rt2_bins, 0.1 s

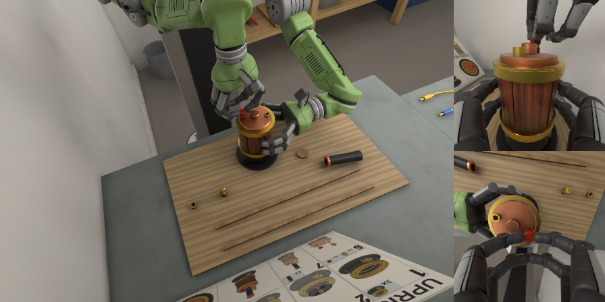R 465 -32 177, 0 0 -100, 14 -99 0, 12, tips 18 -14 131, 18 14 130, -18 5 130, -18 -7 130. L 490 -1 100, 0 -100 -4, -100 0 0, 79, tips 18 45 146, 18 -50 147, -18 -50 146, -18 45 146. Base. Camera 880 -155 620, -58 10 -81, 35 93 -13

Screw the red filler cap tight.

0 128 128 128 128 128 128 231 128 124 130 128 133 130 128 132 130 128 123 130 128 128 128 128 128 128 124 128 128 128 128 128 128 128 128 128 128 128 128 128 128 128
